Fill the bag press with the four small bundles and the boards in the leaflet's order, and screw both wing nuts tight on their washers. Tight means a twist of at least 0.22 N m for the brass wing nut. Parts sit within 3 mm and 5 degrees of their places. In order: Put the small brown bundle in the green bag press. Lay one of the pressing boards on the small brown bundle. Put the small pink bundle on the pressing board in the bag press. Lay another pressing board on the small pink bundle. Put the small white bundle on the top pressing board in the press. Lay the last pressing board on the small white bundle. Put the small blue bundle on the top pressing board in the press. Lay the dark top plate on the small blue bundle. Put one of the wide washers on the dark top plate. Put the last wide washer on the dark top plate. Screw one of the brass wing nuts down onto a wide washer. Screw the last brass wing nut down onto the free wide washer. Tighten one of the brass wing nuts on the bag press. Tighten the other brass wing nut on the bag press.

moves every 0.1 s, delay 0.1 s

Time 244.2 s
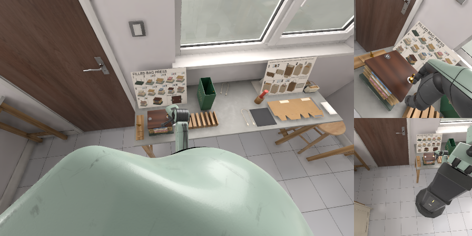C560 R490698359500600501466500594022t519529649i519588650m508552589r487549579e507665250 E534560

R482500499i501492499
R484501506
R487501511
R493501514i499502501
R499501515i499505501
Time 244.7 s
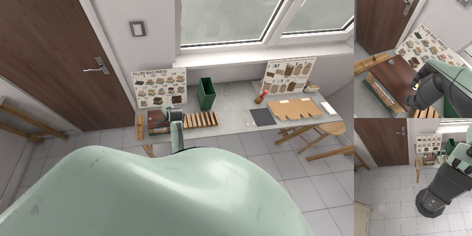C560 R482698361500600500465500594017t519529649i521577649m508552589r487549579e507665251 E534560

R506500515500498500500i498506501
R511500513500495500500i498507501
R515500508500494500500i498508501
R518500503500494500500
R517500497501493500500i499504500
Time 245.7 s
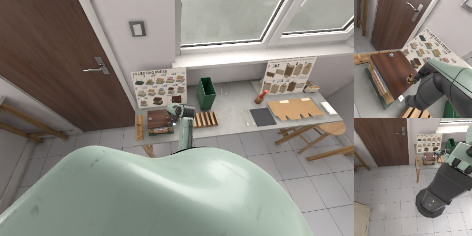C560 R492698362500600501446499584023t519529649i519590651m508552589r487549579e509664256 E534560

R487501491500492500500i501491499
R484501497499492500500i501493499
R485501504499492500500i500497499
R487501510499492500500
R493500514500493500500i499503500
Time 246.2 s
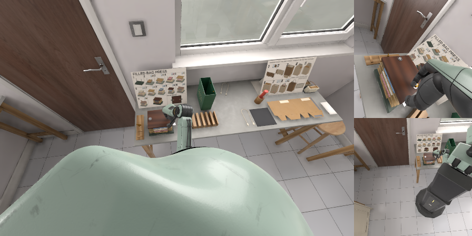C560 R486698360500600500435500576017t519529649i521577649m508552589r487549579e508664257 E534560

R498500516500493500500i499506501
R504500516500493500500i498507501
R509500515500493500500i498508501
R514500512500493500500i498507501
R517500507500493500500i499505501
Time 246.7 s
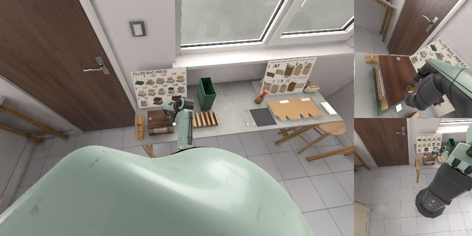C560 R488698368500600500424500565021t519529649i520585650m508552589r487549579e510661269 E534560

R517500500500493500500
R515500494500493500500i500499500
R511500490500493500500i500496500
R507500487500494500500i500494500
R501500486500493500500i501492499
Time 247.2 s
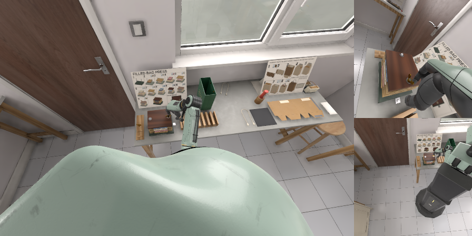C560 R494698366500600501417499555024t519529649i519591651m508552589r487549579e512661270 E534560

R495501486499493500500i501491499
R488502487499492500500i501491498
R485501492499492499500i500494499
R484501500499492500500
R486501507499492500500i499502500
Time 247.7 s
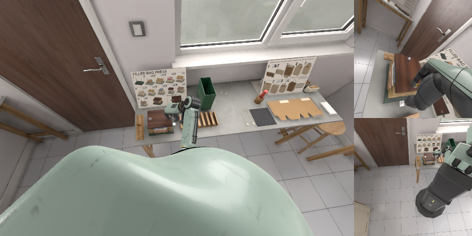C560 R490698362500600501410500544017t519529649i521577649m508552589r487549579e511661269 E534560

R490501513500492500500i499504501
R494500516500493500500i499506501
R499500515500494500500i498507501
R503499513500495500500i498507501
R503499508i498506501
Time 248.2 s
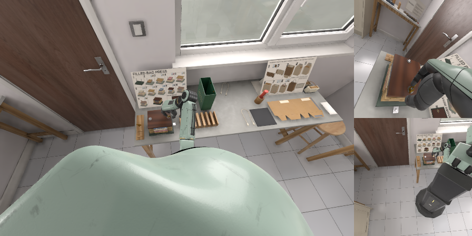C560 R486699368500600500405500531019t519529649i520581650m508552589r487549579e511658279 E534560

Ri499504501
R501500501501500500500i499502500
R501500500
Ri500499499
R501500500500502500500
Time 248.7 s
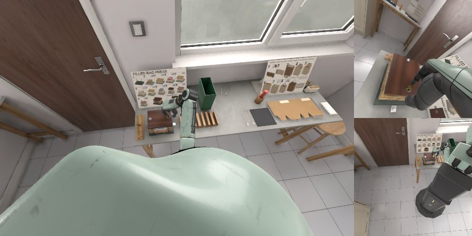C560 R487698369500600501404500529022t519529649i519587650m508552589r487549579e511657281 E534560

R502500500500511500500i500497500
R504500499500521500500i500497500
R504500498500526500500i500497500
R504501497500527500500i500496499
R504501497500526500500i500495499
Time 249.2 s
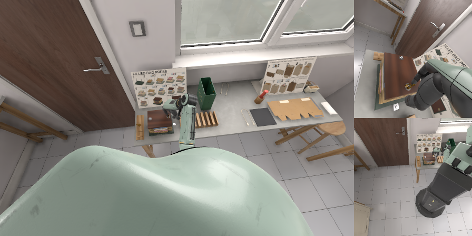C560 R488698369500600500418500558021t519529649i520586650m508552589r487549579e510660273 E534560

R504501496500526500500
R503500494501526500500i500495500
R503500492501526499500
R502500492500526499500
R500501492500526500500i500495499
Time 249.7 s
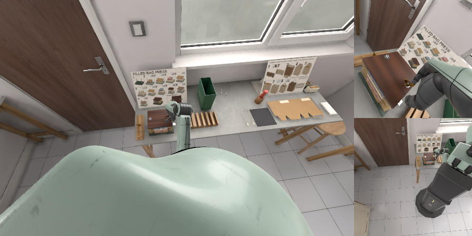C560 R490699366500600500457500590021t519529649i520585651m508552589r487549579e508664259 E534560

R498501491500526500500
R497501490500526500500
R495501490500526499500i500495499
R493501491500526499500
R491501492499526500500
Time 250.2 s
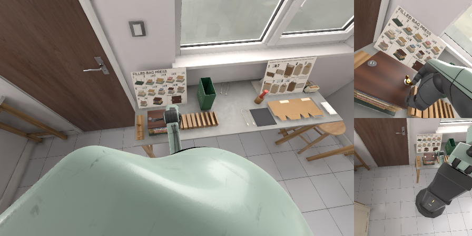C560 R488699361500600501506499600020t519529649i520584650m508552589r487549579e506665250 E534560

R490501493499524500500
R493500496500514500500i500495499
hold
R499501499499500500500
R499501499i500494499
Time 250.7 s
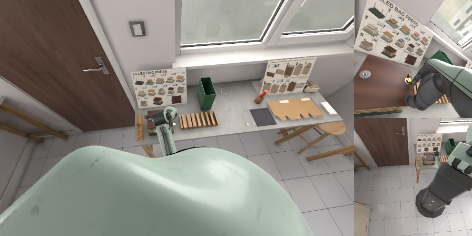C560 R486699359500600501534499594020t519529649i520584650m508552589r487549579e505665250 E534560

Rt500503499i500497499
R500500500t500506500i500499500
R501499500
R501496500t500504500i500501500
R500491500t500505500i500500499
R500487500t501507498i501492498r500500499
